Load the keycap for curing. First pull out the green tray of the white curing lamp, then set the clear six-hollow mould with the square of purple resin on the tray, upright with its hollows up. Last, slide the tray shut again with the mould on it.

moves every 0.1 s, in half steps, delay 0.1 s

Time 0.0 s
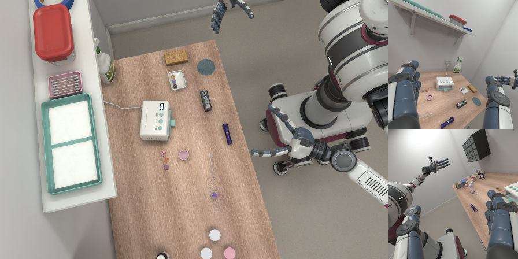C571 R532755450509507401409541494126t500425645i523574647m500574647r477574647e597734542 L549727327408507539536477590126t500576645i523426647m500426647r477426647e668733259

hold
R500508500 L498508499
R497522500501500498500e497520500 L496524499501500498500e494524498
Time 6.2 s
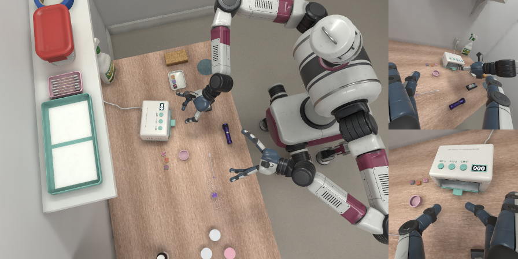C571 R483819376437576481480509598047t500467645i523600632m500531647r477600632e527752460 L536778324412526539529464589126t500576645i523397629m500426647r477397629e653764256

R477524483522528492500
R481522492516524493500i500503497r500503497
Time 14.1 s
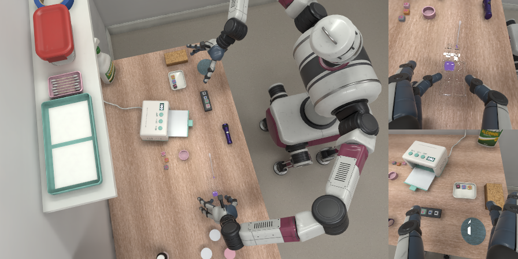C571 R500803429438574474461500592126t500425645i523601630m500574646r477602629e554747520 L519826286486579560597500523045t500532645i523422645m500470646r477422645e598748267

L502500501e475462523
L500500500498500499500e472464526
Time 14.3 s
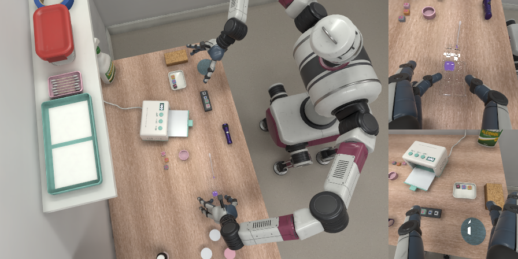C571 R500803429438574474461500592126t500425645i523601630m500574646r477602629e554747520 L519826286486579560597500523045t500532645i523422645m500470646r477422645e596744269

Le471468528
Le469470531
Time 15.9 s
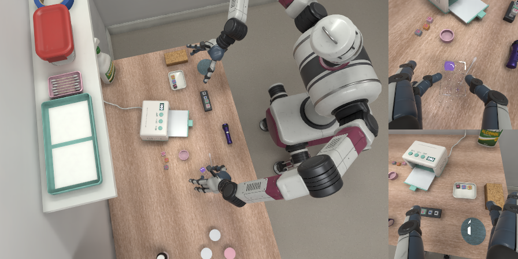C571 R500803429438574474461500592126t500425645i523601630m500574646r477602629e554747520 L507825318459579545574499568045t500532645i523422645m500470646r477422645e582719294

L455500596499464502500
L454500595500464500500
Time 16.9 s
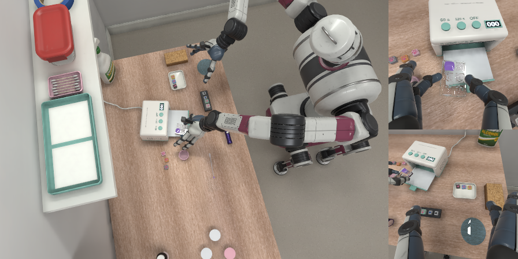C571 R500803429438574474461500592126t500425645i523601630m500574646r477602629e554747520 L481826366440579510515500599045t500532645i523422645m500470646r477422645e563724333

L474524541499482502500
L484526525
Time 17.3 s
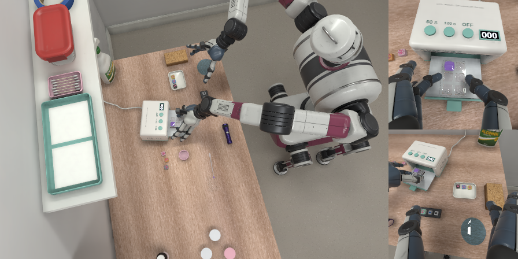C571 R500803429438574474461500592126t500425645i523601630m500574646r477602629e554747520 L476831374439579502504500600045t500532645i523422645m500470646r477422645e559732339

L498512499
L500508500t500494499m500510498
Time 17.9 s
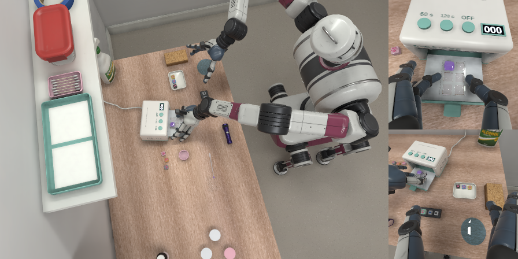C571 R500803429438574474461500592126t500425645i523601630m500574646r477602629e554747520 L476833374439579503504500600048t500534645i523422645m500468647r477422645e559733339

Lt500507500i500494497m500493500r500494497
Li500486492r500486492
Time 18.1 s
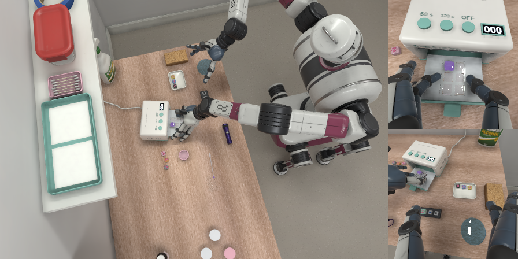C571 R500803429438574474461500592126t500425645i523601630m500574646r477602629e554747520 L476833374439579503504500600052t500536645i523422645m500467647r477421645e559733339

Lt500504500i500481489r500485491
Li500485490r500487491
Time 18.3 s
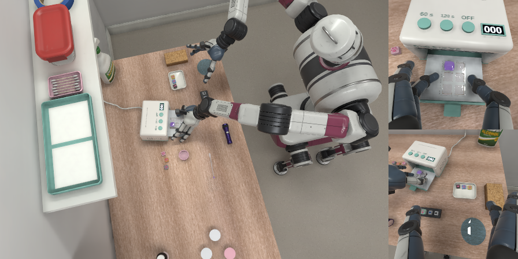C571 R500803429438574474461500592126t500425645i523601630m500574646r477602629e554747520 L476833374439579503504500600060t500540645i523410639m500462647r477410639e559733339

L504496498i500489492r500488491
L514488499i500494495
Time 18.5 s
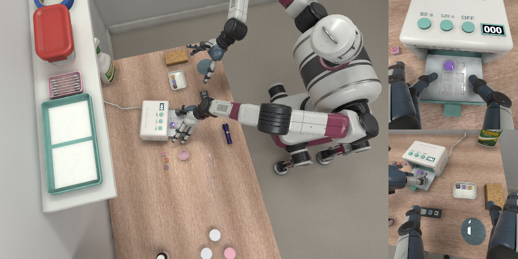C571 R500803429438574474461500592126t500425645i523601630m500574646r477602629e554747520 L476833374439579503504500600061t500540645i523403634m500461647r477405635e559733338

L528480500i500496496
L544482501499500502500r500498498
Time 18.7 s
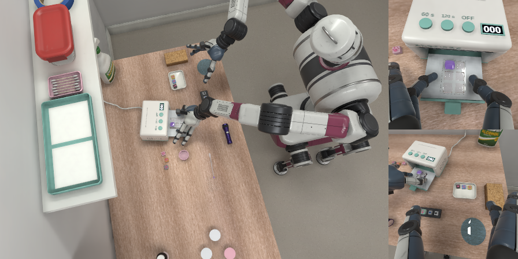C571 R500803429438574474461500592126t500425645i523601630m500574646r477602629e554747520 L478831374439579503504500600061t500540645i523399631m500461647r477399631e560730338

L552490500i500496497
L555500500499500502500i500498498r500499499
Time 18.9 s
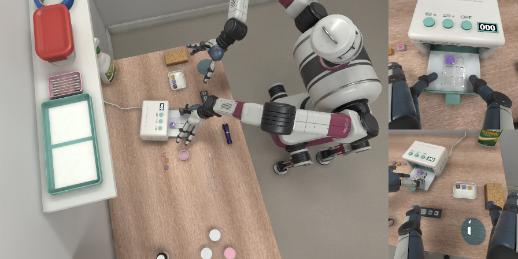C571 R500803429438574474461500592126t500425645i523601630m500574646r477602629e554747520 L483830374438579502504500600062t500540645i523401633m500461647r477399630e562726336

L550508500i500496496
L541516504i500498498
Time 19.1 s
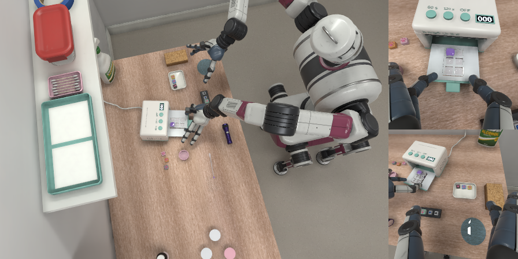C571 R500803429439574474461500592126t500425645i523601630m500574646r477602629e554747520 L489830374438578502504501600062t500540645i523399631m500461647r477398629e562725334

L527520505500498503500
L512524502
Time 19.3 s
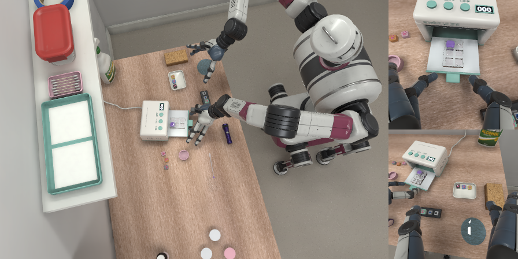C571 R500803429438574474461500592126t500425645i523601630m500574646r477602629e554747520 L492832374437578502504501600062t500540645i523398629m500461647r477398629e562726333

L500522500
L487514500
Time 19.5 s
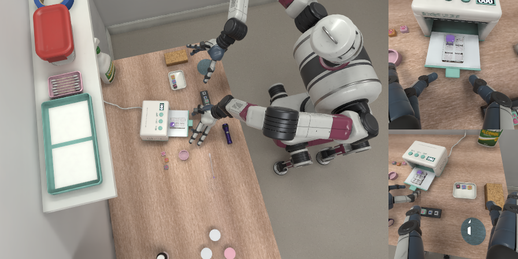C571 R500803429439574474461500592126t500425645i523601630m500574646r477602629e554747520 L493834374437577501503501600062t500540645i523397629m500461647r477398629e561729333

L477506502499500502500
L467502501
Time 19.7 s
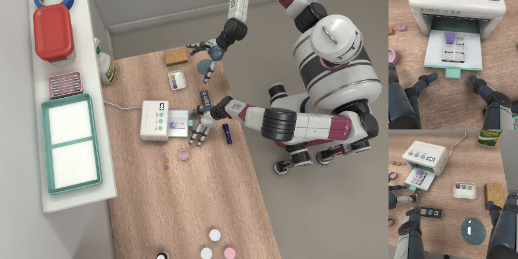C571 R500803429438574474461500592126t500425645i523601630m500574646r477602629e554747520 L492835374437577501503501600062t500540645i523397629m500461647r477398629e560730334

L460500500499500502500
L452500501500500503500
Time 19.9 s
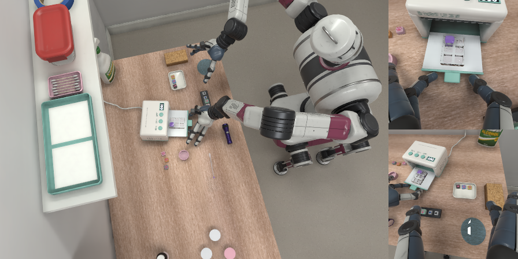C571 R500803429438574474461500592126t500425645i523601630m500574646r477602629e554747520 L488835374436577501503501600062t500541645i523397629m500461647r477398629e560731335

L449500501500500503500
L449500501
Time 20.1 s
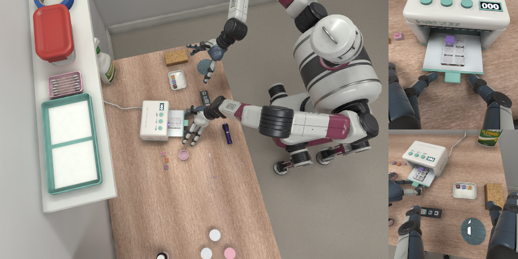C571 R500803429438574474461500592126t500425645i523601630m500574646r477602629e554747520 L483835375435576501503501600062t500540645i523397629m500461647r477398629e559733337

L453500500
L462500502
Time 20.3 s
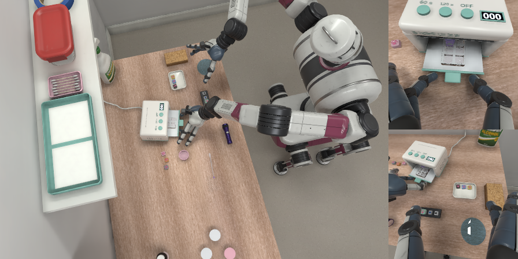C571 R500803429438574474461500592126t500425645i523601630m500574646r477602629e554747520 L477835375435576501503501600062t500541645i523397629m500461647r477398629e558735339

L470500501499500502500
L479500500
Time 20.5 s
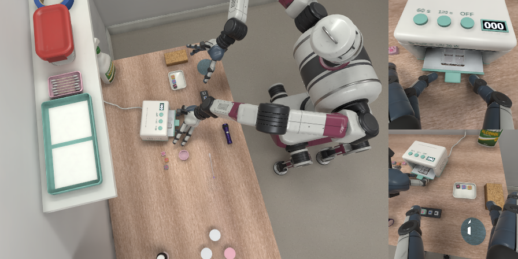C571 R500803429438574474461500592126t500425645i523601630m500574646r477602629e554747520 L473836375435576501503502600062t500541645i523397629m500461647r477398629e558737341

L487500500
L492500501
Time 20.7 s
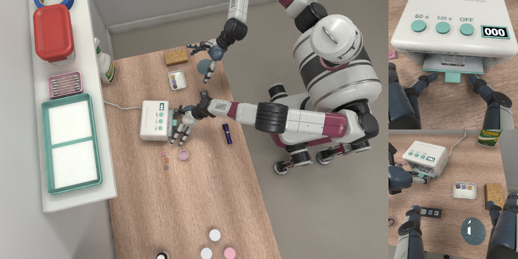C571 R500803429438574474461500592126t500425645i523601630m500574646r477602629e554747520 L471836375435576501503502600062t500541645i523397629m500461647r477398629e557737341

L494500500
hold
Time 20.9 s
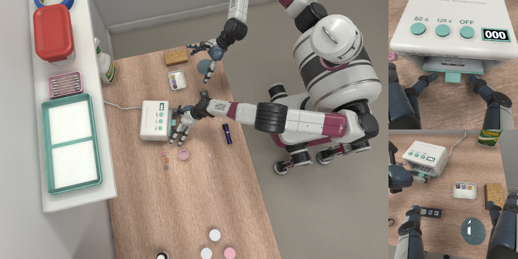C571 R500803429438574474461500592126t500425645i523601630m500574646r477602629e554747520 L471836375435576501503502600062t500541645i523397629m500461647r477398629e557738342

L497500500
L497500500t500501501
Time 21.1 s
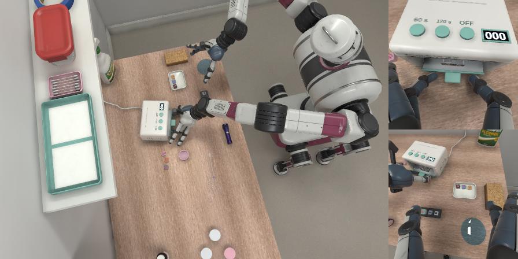C571 R500803429438574474461500592126t500425645i523601630m500574646r477602629e554747520 L470836375435576501503502600062t500541645i523397629m500461647r477398629e557738342

L497500500
hold
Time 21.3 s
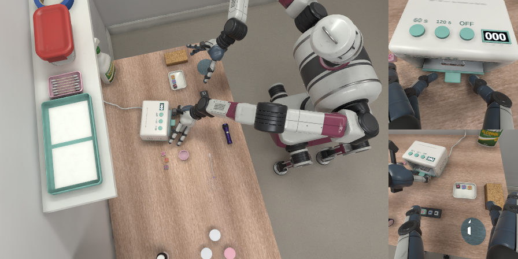C571 R500803429438574474461500592126t500425645i523601630m500574646r477602629e554747520 L470836375435576501503502600062t500541645i523397629m500461647r477398629e557738342

L497500500
hold
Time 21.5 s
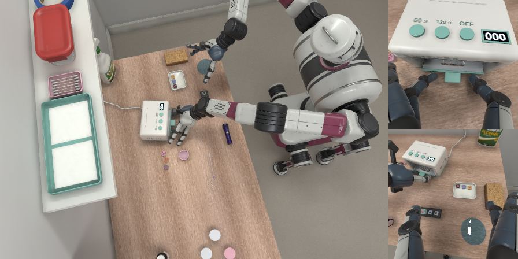C571 R500803429438574474461500592126t500425645i523601630m500574646r477602629e554747520 L470836375435576501503502600062t500541645i523397629m500461647r477398629e557738342

hold
L506494500502500501500
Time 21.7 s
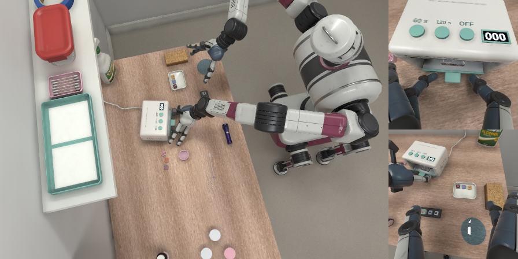C571 R500803429438574474461500592126t500425645i523601630m500574646r477602629e554747520 L470836375435576501503502600062t500541646i523397629m500461647r477398629e557738342

L517486499500502503500t500505499m500495500
L536474494500504503500t500513499m500487500
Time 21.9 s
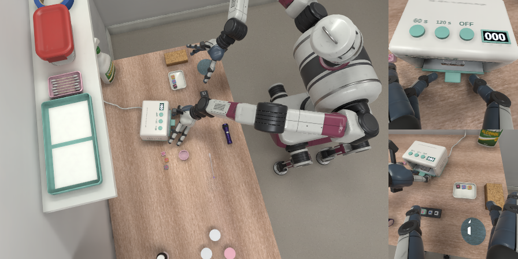C571 R500803429439574474461500592126t500425645i523601630m500574646r477602629e554747520 L471835375434575501504501600063t500541646i523397629m500461647r477398629e558736341

L554462488502506504500t500520499m500480500
L566452477502508504500t500525500m500475500
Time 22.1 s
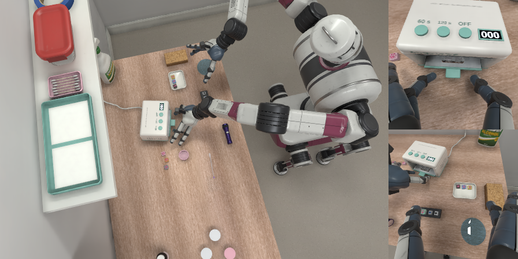C571 R500803429438574474461500592126t500425645i523601630m500574646r477602629e554747520 L475831374433574502505501600077t500548645i523397629m500453647r477398629e560731336

L571446469502508504500t500522501m500477500
L572444459502508504500t500515500m500485499
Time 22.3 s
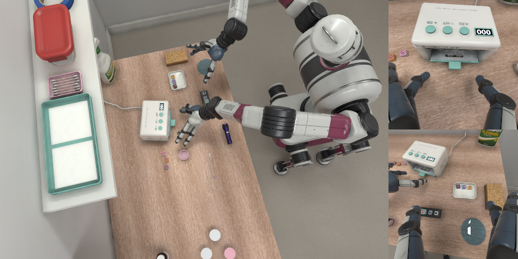C571 R500803429438574474461500592126t500425645i523601630m500574646r477602629e554747520 L483826371432573505508501600109t500563646i523397629m500437647r477398629e563724329

L569446456502508504500
L559454461502508504500t500505499
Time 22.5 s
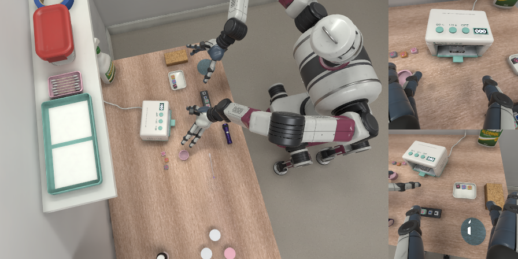C571 R500803429438574474461500592126t500425645i523601630m500574646r477602629e555747520 L490820367431572507511501599126t500572646i523397629m500427647r477398629e568719320

L547464469502508504500
L531478479502506501500
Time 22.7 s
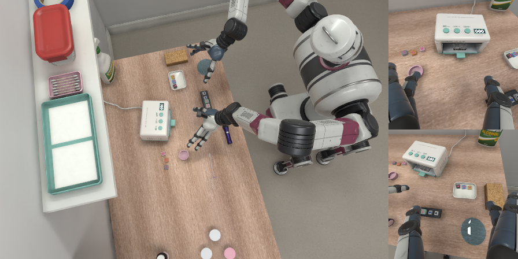C571 R500803429438574474461500592126t500425645i523601630m500574646r477602629e554747520 L496815363429570510514500599126t500574645i523397629m500427647r477398629e573716314

L519486487500504500500
L508492494500502500500
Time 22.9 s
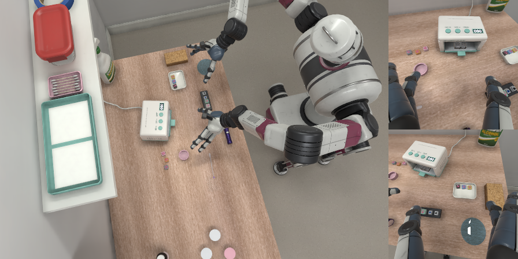C571 R500803429439574474461500592126t500425645i523601630m500574646r477602629e554747520 L499813361429570512516500599126t500576645i523397629m500427646r477398629e575715311

hold
hold
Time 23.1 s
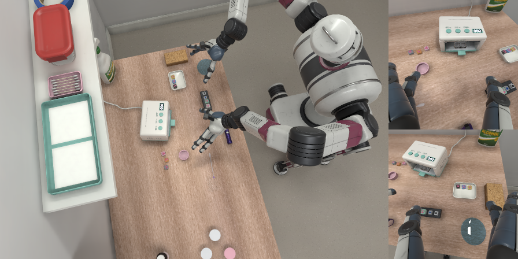C571 R500803429438574474461500592126t500425645i523601630m500574646r477602629e554747520 L500812361429570512516500599126t500576645i523397629m500427646r477398629e575714310

hold
hold
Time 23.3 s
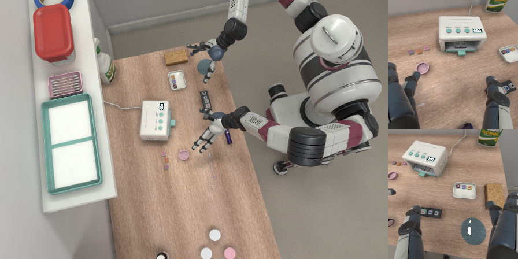C571 R500803429439574474461500592126t500425645i523601630m500574646r477602629e554747520 L500812361429570512516500599126t500576645i523397629m500427646r477398629e575715311

L500500500
hold
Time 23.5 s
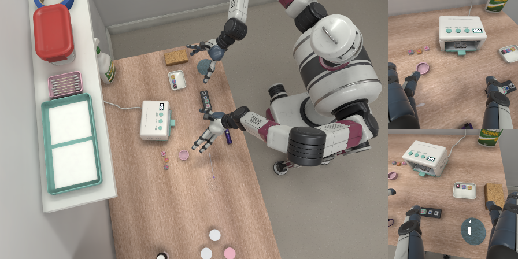C571 R500803429438574474461500592126t500425645i523601630m500574646r477602629e554747520 L500812361429570512516500599126t500576645i523397629m500427646r477398629e575714311

hold
hold
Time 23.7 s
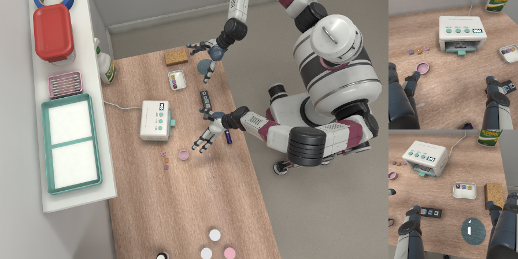C571 R500803429438574474461500592126t500425645i523601630m500574646r477602629e554747520 L500812361429570512516500599126t500576645i523397629m500427646r477398629e575714311

hold
hold
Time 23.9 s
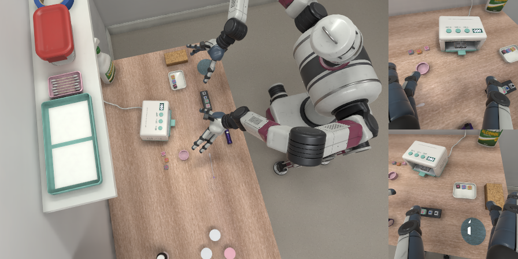C571 R500803429438574474461500592126t500425645i523601630m500574646r477602629e554747520 L500812361429570512516500599126t500576645i523397629m500427646r477398629e575714311

hold
hold
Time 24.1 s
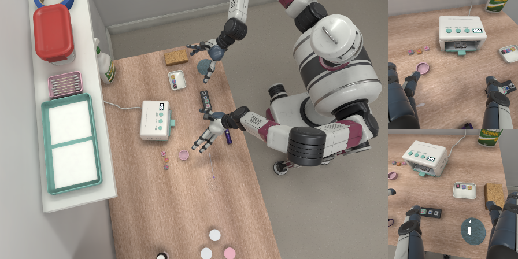C571 R500803429438574474461500592126t500425645i523601630m500574646r477602629e554747520 L500812361429570512516500599126t500576645i523397629m500427646r477398629e575715311

hold
hold
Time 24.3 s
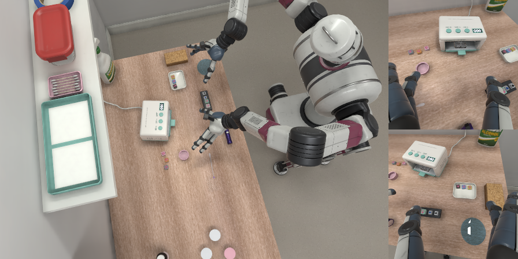C571 R500803429438574474461500592126t500425645i523601630m500574646r477602629e554747520 L500812361429570512516500599126t500576645i523397629m500427646r477398629e575715311

hold
hold
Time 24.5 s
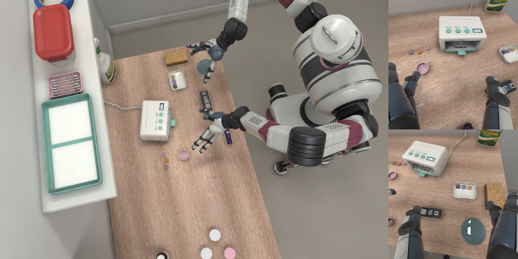C571 R500803429438574474461500592126t500425645i523601630m500574646r477602629e554747520 L500812361429570512516500599126t500576645i523397629m500427646r477398629e575715311

done
